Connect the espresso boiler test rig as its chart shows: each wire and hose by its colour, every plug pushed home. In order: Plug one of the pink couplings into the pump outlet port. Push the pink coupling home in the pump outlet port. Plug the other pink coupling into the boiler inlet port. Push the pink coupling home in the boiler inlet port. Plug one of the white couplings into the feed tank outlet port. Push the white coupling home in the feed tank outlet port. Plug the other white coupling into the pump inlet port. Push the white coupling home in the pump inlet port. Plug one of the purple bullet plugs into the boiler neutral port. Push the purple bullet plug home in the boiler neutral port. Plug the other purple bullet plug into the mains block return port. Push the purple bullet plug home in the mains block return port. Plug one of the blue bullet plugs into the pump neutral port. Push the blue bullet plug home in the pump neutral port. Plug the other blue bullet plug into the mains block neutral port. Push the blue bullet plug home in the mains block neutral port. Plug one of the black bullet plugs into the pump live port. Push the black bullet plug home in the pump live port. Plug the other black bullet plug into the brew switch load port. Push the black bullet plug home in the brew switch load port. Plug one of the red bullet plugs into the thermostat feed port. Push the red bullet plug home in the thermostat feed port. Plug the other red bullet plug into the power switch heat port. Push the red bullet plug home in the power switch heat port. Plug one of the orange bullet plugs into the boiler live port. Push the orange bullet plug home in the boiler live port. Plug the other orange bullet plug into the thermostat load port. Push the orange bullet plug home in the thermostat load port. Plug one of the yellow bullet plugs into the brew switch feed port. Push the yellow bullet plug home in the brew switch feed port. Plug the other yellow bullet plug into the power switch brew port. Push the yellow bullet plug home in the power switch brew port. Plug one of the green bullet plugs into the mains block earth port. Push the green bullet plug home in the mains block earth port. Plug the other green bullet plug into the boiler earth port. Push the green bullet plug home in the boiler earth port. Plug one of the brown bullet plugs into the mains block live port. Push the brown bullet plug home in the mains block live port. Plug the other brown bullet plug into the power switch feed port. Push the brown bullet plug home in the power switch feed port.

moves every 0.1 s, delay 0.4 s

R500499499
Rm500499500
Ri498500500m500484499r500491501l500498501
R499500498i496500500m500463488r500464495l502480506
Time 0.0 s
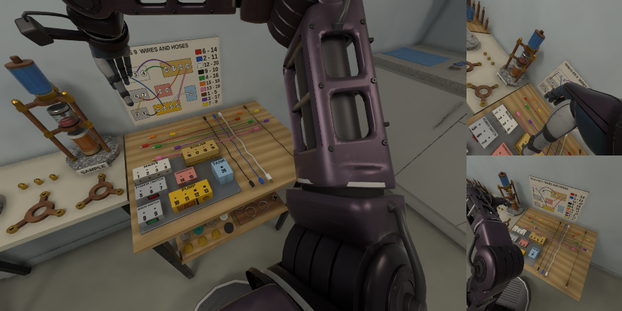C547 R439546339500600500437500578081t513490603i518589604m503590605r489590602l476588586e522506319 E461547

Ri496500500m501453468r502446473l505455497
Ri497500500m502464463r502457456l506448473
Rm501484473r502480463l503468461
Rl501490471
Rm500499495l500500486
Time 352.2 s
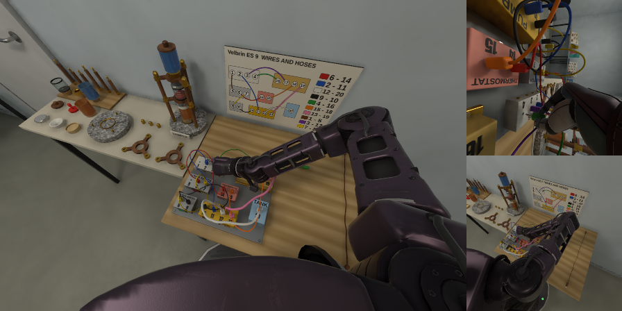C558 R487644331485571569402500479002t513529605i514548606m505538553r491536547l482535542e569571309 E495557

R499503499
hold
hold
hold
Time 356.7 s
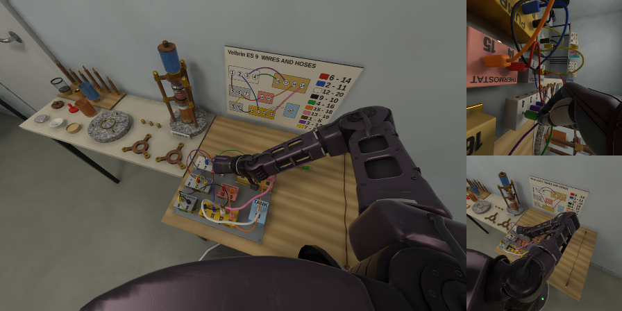C558 R488644332485572568402500478000t508535605i514543605m505537562r492533555l482533550e570571310 E495557

R501508502m500500497r500500498l500500498
Rr500500498l500500498
Rm500500497r500500498
Rr500500498l500501498
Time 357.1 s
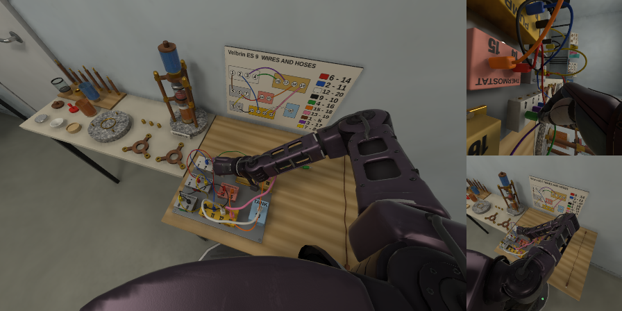C558 R488646332484572568402499478000t508538604i514542605m505537558r492533552l483533547e570572309 E495557

R500505502r500501498
R499501502m500500498
R499499502t507520492i504480490e496494504
R499498502t506507497i502492496m500500501r500500502l500500501
R499497502t505493500i499506500m500499506r500500505l500499505
R499497501t504488500i498511500m500499504l500499504
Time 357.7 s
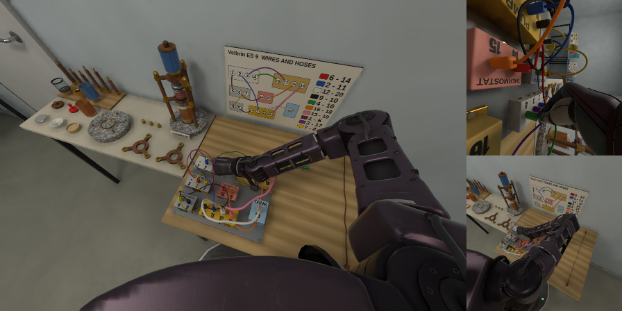C558 R488646332484572568402499478000t508538604i514542605m505538556r492533549l482534544e570573309 E495557

R499496501t505487500i498512500m500500505
R499496500i498512500m500500502r500500502l500500501
R499493496t501496500m500500502l500500501
R501489490t499500500i499501500m500500501r500500502l500500501
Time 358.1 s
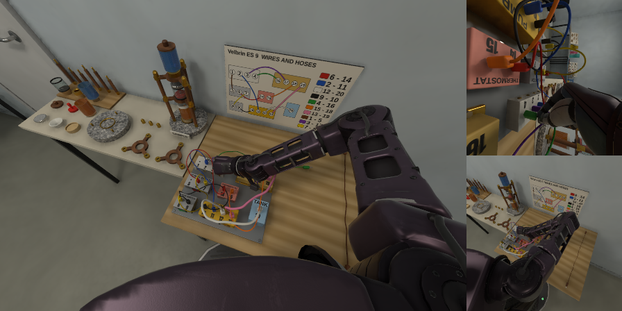C558 R488644331485573567402500478000t509536604i515543605m505537557r492534551l482533545e569570310 E495557

R502482486497500499500t499496500i500503501l500500502
R502478487490500498500
R501474490484500496500
R500473493481500496500i500501500
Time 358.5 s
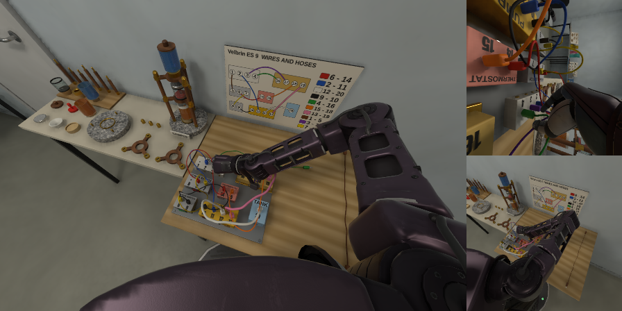C558 R488643331485573567402500479010t514524604i513556605m505537561r492534554l482533549e569569310 E495557

R500473495480500495500
R499473496479500495500
R501470497483503496500
R505466499491510498500
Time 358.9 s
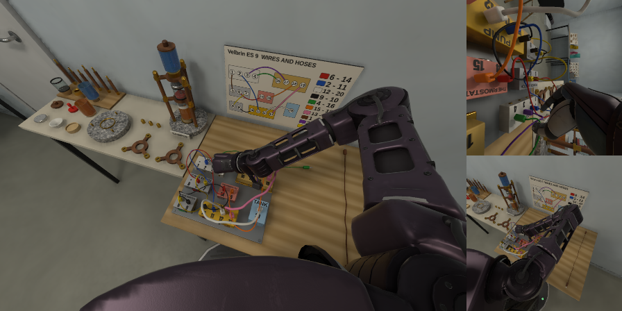C558 R489635327487579559402500478015t512521604i513559606m505537562r492534555l482533550e569559312 E495557

R513465500498515500500
R523467502502519500500
R531473503503520500500
R538480505503520500500e542498478
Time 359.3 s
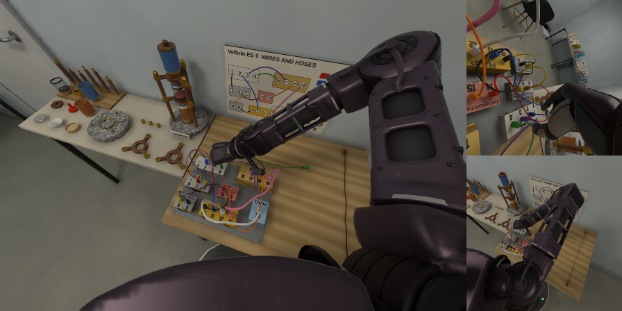C558 R489625324492592538402500479015t512520604i513559606m505537562r492534555l482533550e563538313 E495557

R542488506503520500500e547511476
R545492506503521499500e549520473
R545495506502521499500e545522471
R545497506502521499500e543525468
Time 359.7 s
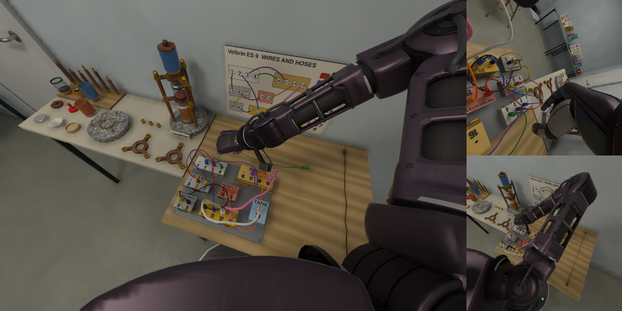C558 R498613325501592538400500502015t512520604i513559606m505537562r492534555l482533550e571528308 E495557

R544498507502520498500e537526468
R545499507503520498500e534527466
R545500507503520498500e530524466
R546501507503521498500e524521468
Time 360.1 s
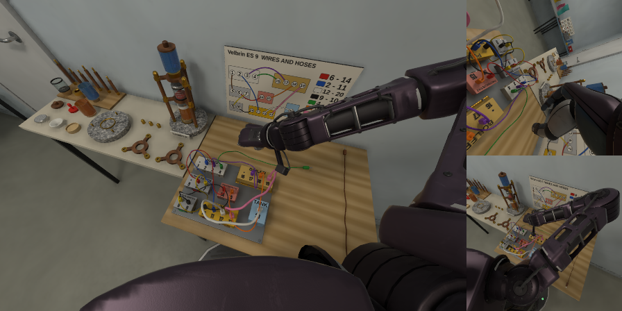C558 R515609328511591540404499529015t512520604i513559606m505537562r492534555l482533550e589535297 E495557

R545503507502521498500e519518471
R545505507502521498500
R544508507502521498500
R543510508502520497500
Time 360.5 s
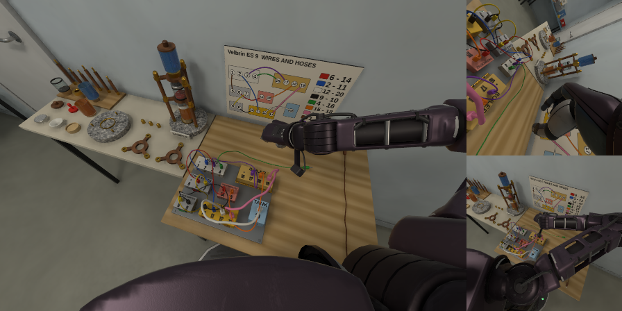C558 R533609331523590538415499553015t512520604i513559606m505537562r492534555l482533550e602544285 E495557

R542515508502520497500
R540521507501521497500
R535528506501521498500
R528534505501521498500
